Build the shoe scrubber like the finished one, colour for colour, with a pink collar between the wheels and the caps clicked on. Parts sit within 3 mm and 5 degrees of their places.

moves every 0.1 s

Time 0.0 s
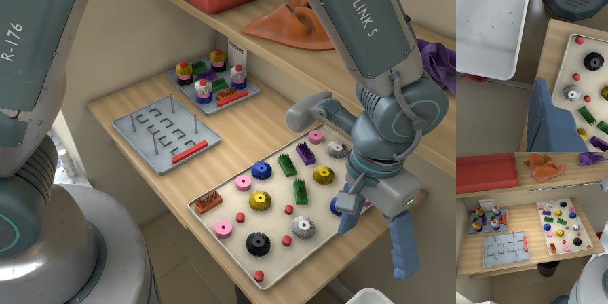C544 R548629338501600500445500584090e485493329

R498499500
B495501503
B482505509
B467508516
B458510521
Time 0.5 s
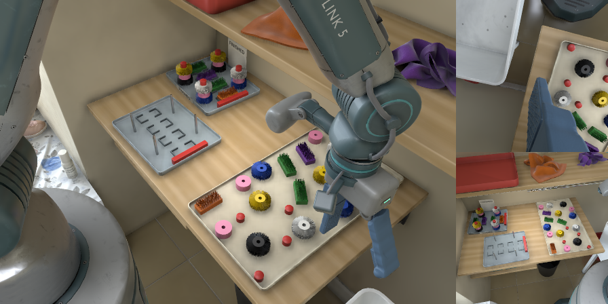C544 R541629339500600500443500582090e477492328

B458510522
B467509518
R504501502 B482505509
hold
hold
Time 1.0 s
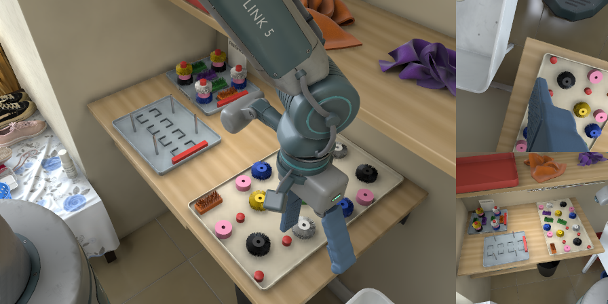C544 R525629340501600500439500579090e464493326

hold
hold
hold
hold
hold
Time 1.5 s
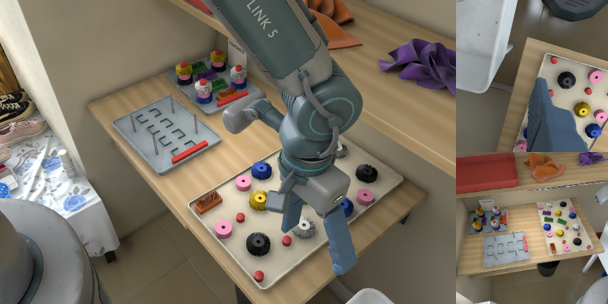C544 R525629340501600500439500580090e464493326

R494496507500503500487
R486491515500508500500
R476485527500517500500
R468481537500525500500
R464478544500531500500
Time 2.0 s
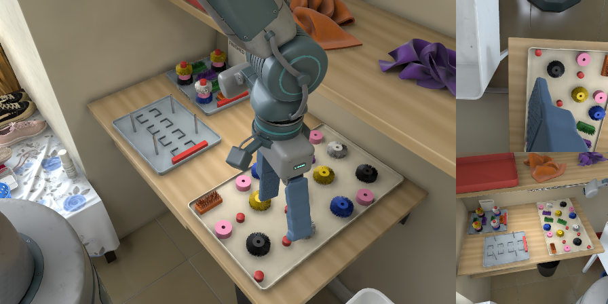C544 R515622353501600500465500594077e455489330

R462477546500535500500
R462477546500538500500
R462477546500539500500
R462477546501540500500
R462477547501539500500
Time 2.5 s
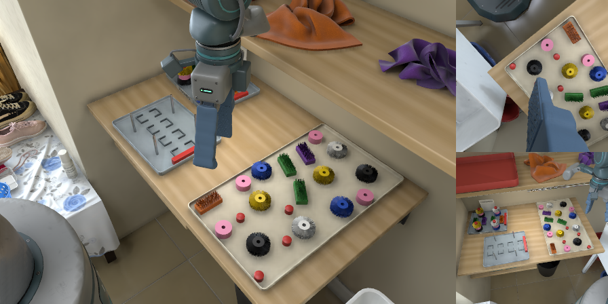C544 R496611378501600499536500593077e439484335

R462477546501537500500
R464478545501534500500
R469481539501527500500
R474484531501520501500
R482488521501513501500
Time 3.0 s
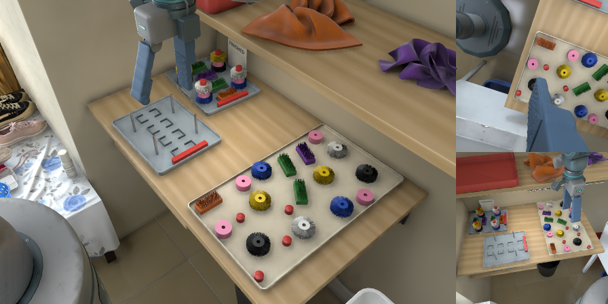C544 R479601399501600499577500563077e431483338

R489492513501508501500
R495496505
hold
hold
hold
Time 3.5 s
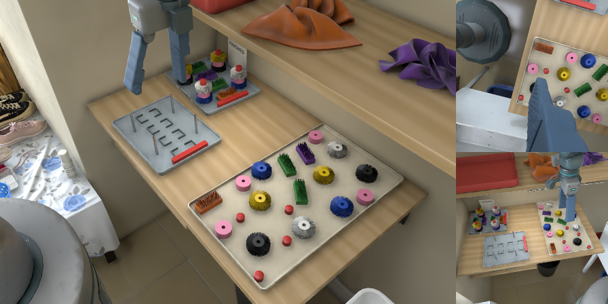C544 R477600402500600500580500560077e430483338

hold
R499498499
R499498498
R499498498
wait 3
R499501499
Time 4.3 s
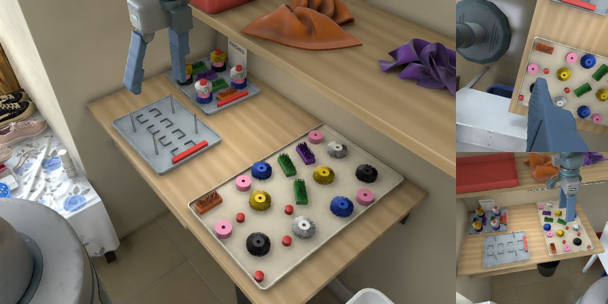C544 R477599402500600500580500560077e430482338

R499504499e501506501
R500508499e500511501
R500512498e500514501
R500515498e501517501
R499518499e501520501
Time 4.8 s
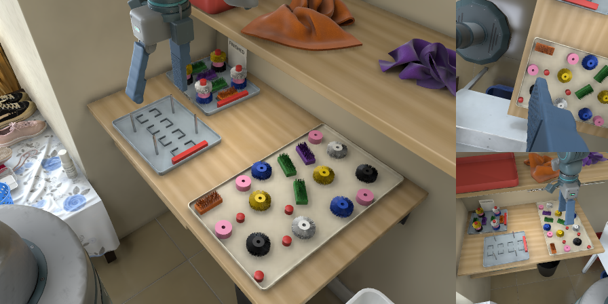C544 R477605402500600500580500560077e430488338

R499522499e501522502
R499525499e502522503
R499523499e502522503
R499521499e501521502
R500520499e501521501
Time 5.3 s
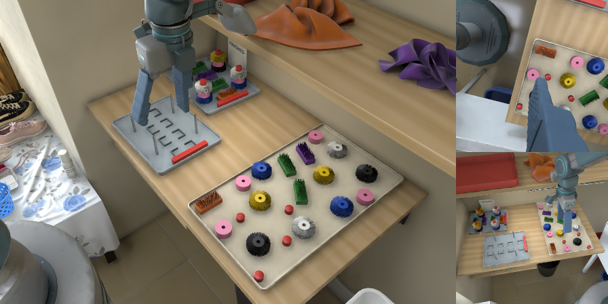C544 R477618402500600500580500560077e430500339

R500520498e501521501
R500519499e501521501
R499518499e500521501
R499519499e500521501
R499519499e500521501
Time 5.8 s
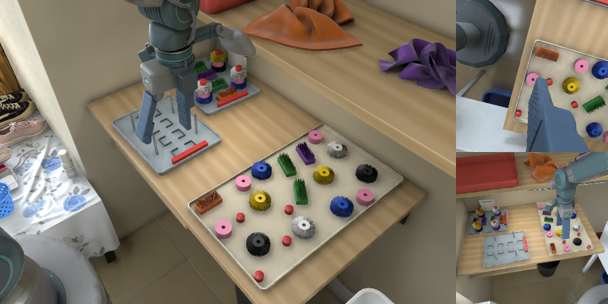C544 R477629402500600500580500560077e430511339

R499520499e501521501
R500520499e501521501
R500519498e501521501
R500518499e500521500
R499520499e500522501
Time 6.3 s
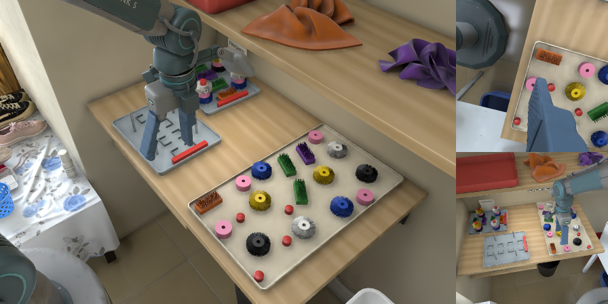C544 R477639402500600500580500560077e430522339

R499522499e501522502
R499521499e501521502
R500519499e500521501
R500519499e500522501
R500520499e501522501
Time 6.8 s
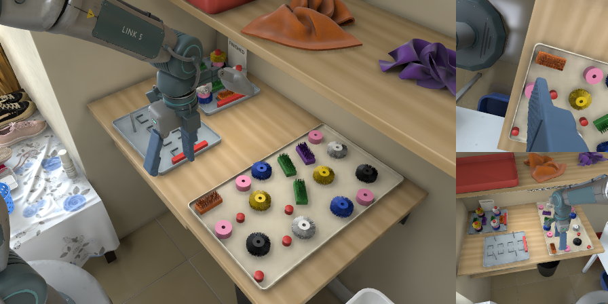C544 R477652402500600500580500560077e430534339

R499520499e500521501
R499520499e500521501
R499520499e500521501
R500519499e501521501
R500519499e500521501
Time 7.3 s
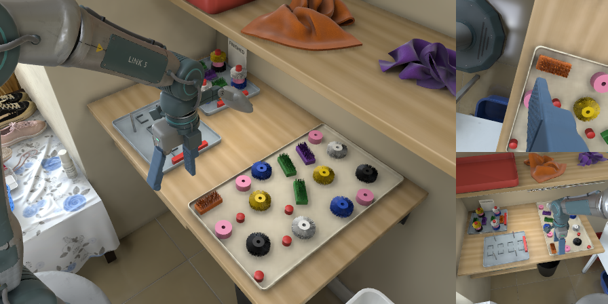C544 R477662402500600500580500560077e430545339

R500520499e500521501
R499520499e500521501
R499519499e500521501
R499518499e500521500
R500520499e501521501
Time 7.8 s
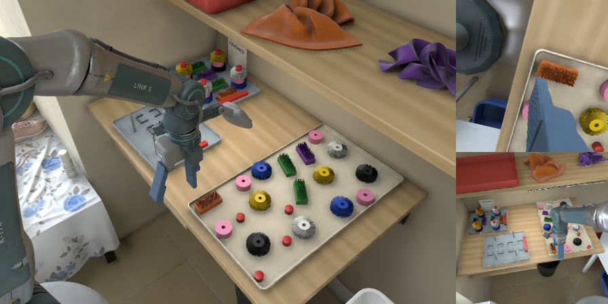C544 R477675402500600500580500560077e430556339

R500520499e501521501
R500517499e500521500
R499513499e498520498
R499509499e499515499
R500506499e500509500
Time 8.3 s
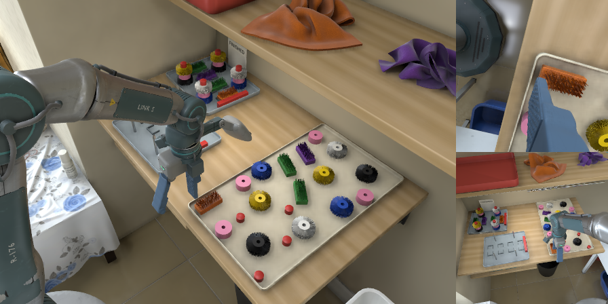C544 R477683402500600500580500560077e430566338

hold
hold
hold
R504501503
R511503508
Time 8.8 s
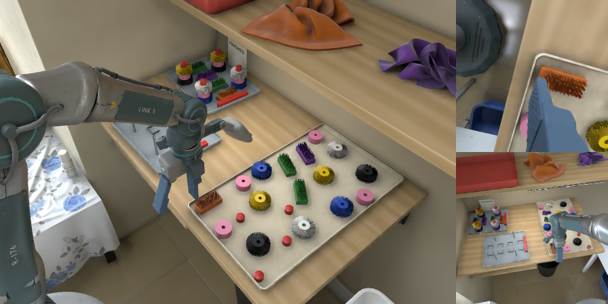C544 R477684402500600500580500560077e430567339

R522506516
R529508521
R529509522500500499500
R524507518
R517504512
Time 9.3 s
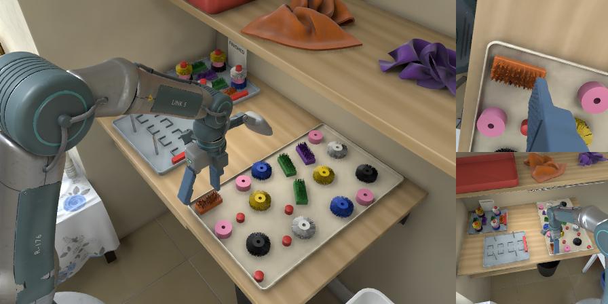C544 R492689412500600499580500560077e441573350

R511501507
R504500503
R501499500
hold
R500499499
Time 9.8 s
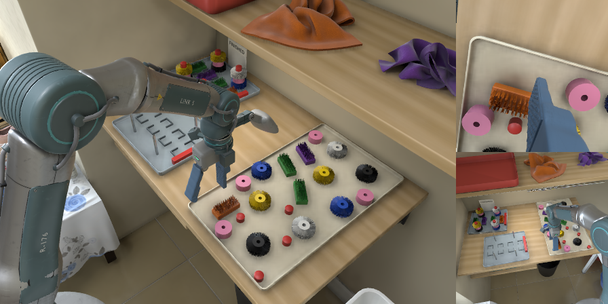C544 R495689414501600500580500560077e443575352

R500499499
R505500498
R511501496500501500500
R518503494500502500500
R521503493501502500500
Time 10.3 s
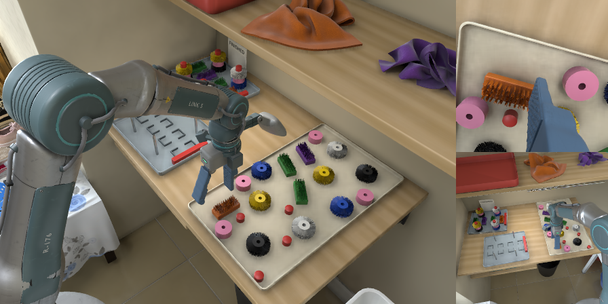C544 R499690413501600500581500559077e445576352

R518502494
R511501496
R505500498
hold
hold
hold
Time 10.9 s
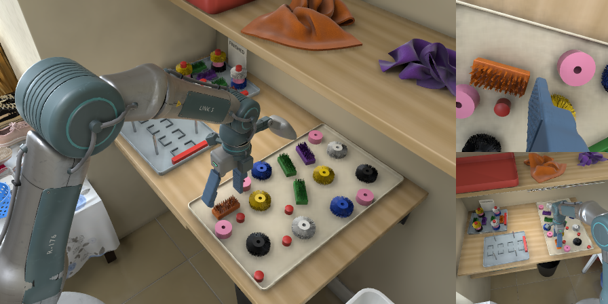C544 R505691411501600500581499558077e448577352

R499505499
R499511498500499500500
R499515498
R499514498
R498511499
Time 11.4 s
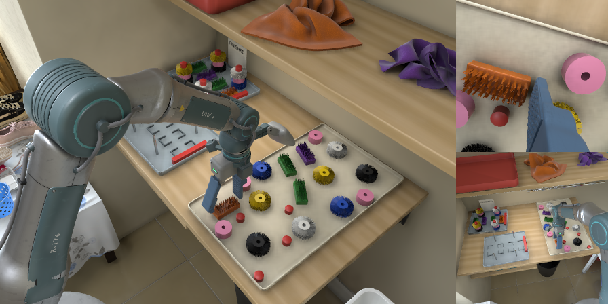C544 R505697411501600500581499559077e450579354

R499508499
hold
hold
R499499499
R499499499500500500480
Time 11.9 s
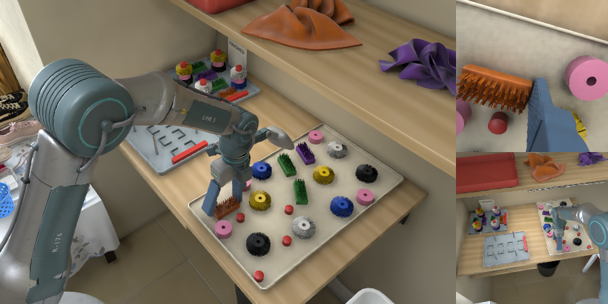C544 R504699411501600500581499559077e451579355

hold
hold
hold
hold
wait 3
R499489499
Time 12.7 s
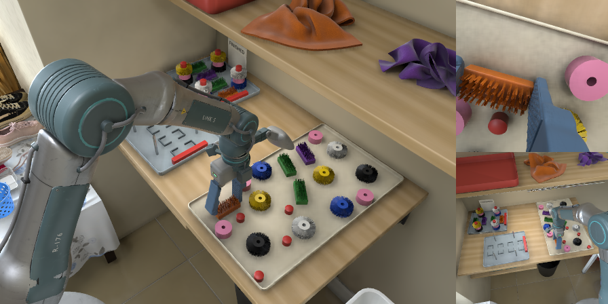C544 R504699411501600500581499559066e451579355

R498477501
R493462510
R486454522
R478461538502499501500
R471475550504499502500
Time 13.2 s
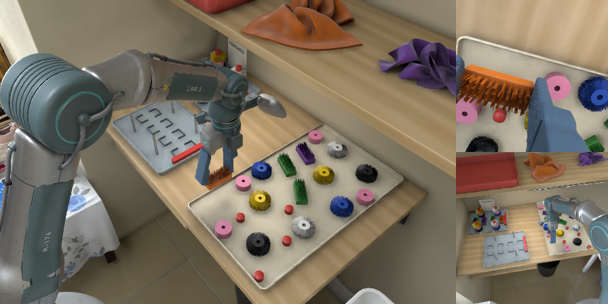C544 R497681423500600502581499559066e444576353

R467488556505498502500
R465493557506498502500
R465496558507498503500
R467496556507498503500
R470497550506498503500
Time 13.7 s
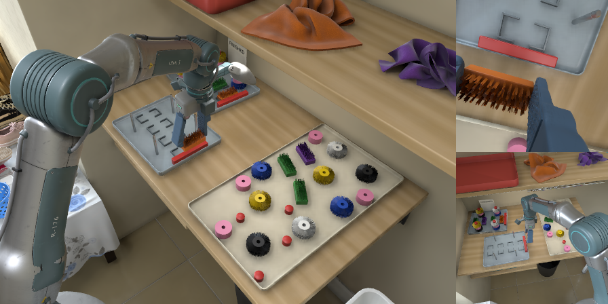C544 R480677454496599511578496562066e441581366

R475497542505499502500
R482498529
R489498517502500501500
R496498507
hold
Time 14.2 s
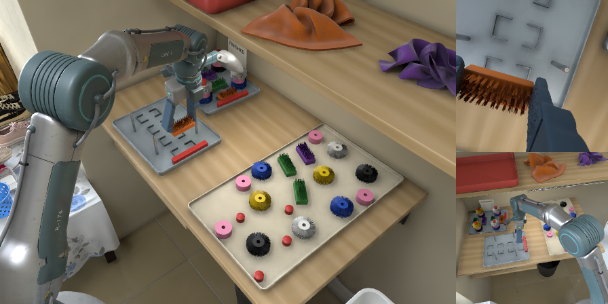C544 R473677466494599515578495562066e439586373

R500499499
hold
R500500499
R500508499
R500517499
R500527499501499500500
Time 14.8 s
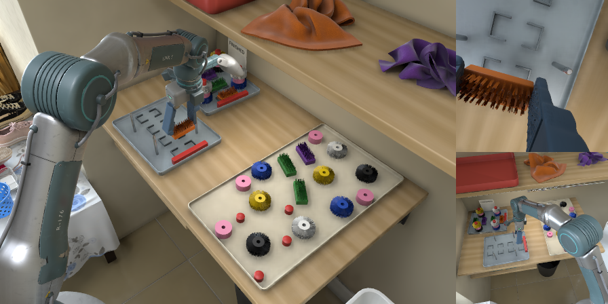C544 R473681466494599515578495562066e440587375

R500532499
R500527499
R500516499
R500506498
hold
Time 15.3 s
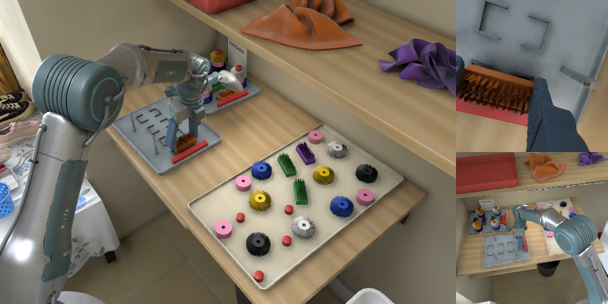C544 R473693466494599516578495563066e441589377

hold
hold
hold
R499501499
R499503499
R500504499
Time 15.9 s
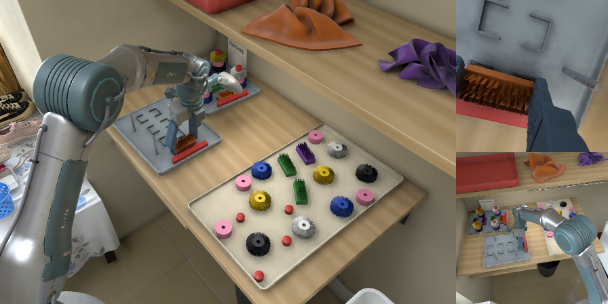C544 R473694467494599516578495563066e441590378

R500503499
R499502498
R498500497
R498499497
R499500498499500501500
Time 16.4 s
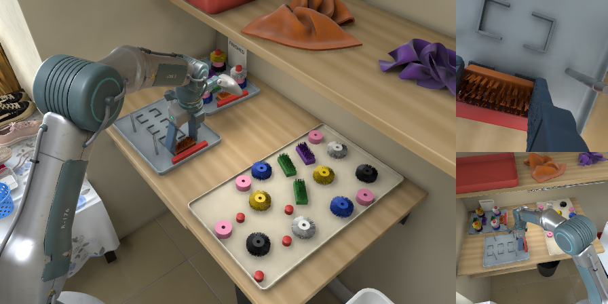C544 R473696466494599516578494563066e441590378

R501501498
R501502498497500501500
R501503499493500497500
R500505500489500493500
R499503500492500494500
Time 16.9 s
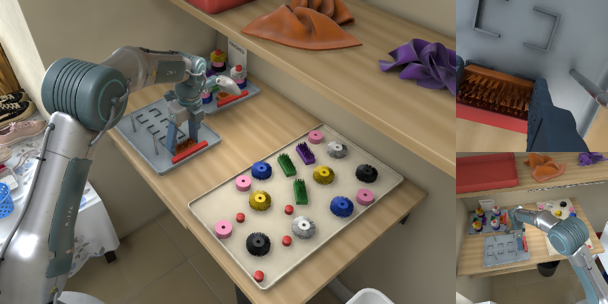C544 R473698466498600503578499563066e441594383

hold
hold
R500499499501500500510
R500499499500500500508
hold
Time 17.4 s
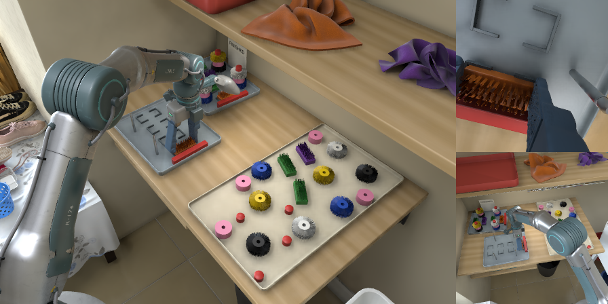C544 R473698466499600502578499563071e441595384

hold
R500498499
R501498499
R501497499
R503490499
R509482497500499500500
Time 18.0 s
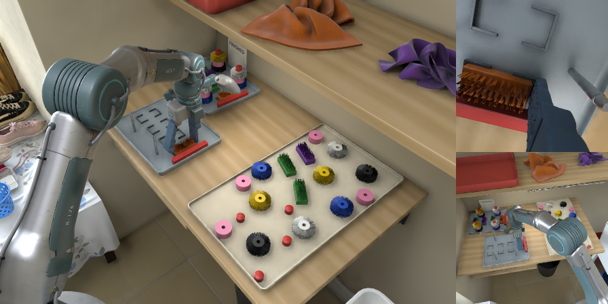C544 R474697466499600503578499563074e441595384

R527479491498494498500
R545481485496488496500
R557486482493477492500
R561491481491467488500
R561493481492461484500
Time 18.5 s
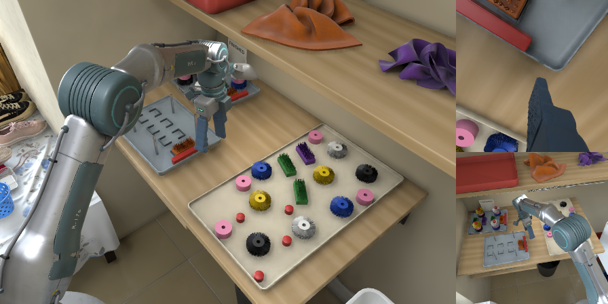C544 R497689459511599495553499585074e448597382

R561493482494460482500
R560493483496460481500
R558494485498462482500
R551497487500469485500
R541500489501476488500
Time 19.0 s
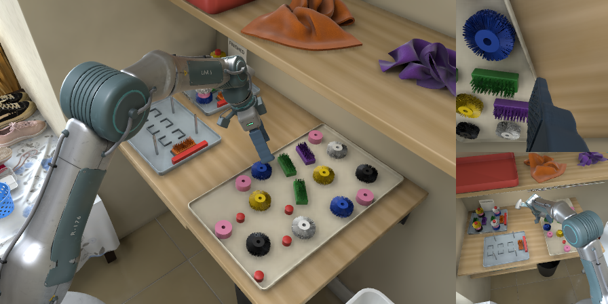C544 R526687451540592504491499600074e452591374

R526503493502485492500
R514504496502492496500
R505503498501496498500
hold
hold
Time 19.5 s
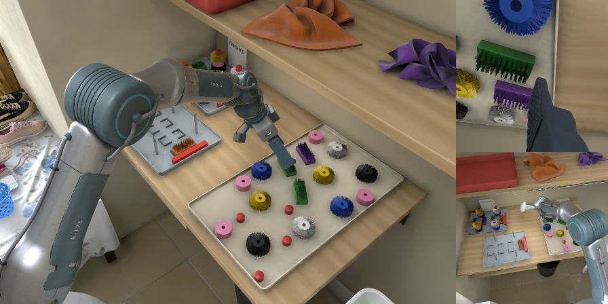C544 R536689449547587515470499595074e454590371

R500498499
R501500499
R503505500500501500500
R506511501
R508514501
